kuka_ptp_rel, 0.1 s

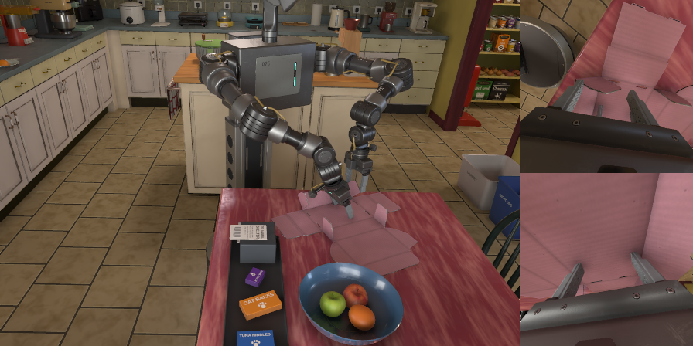R joints 80 5 -111 72 -41 5 73, 555 43 18, 3 43 -90, -100 8 0, 86. L joints 93 16 -117 99 -64 -3 78, 507 136 73, 5 0 -100, 100 -6 5, 79. Torso joints 715. Base. Camera 1457 -844 832, -76 44 -48, 49 87 3

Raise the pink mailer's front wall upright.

R: GRIP(86.0)
L: PTP_REL {A1 0.13, A2 -0.38, A3 0.07, A4 -1.65, A5 -0.04, A6 0.88, A7 -1.08}
L: GRIP(77.7)
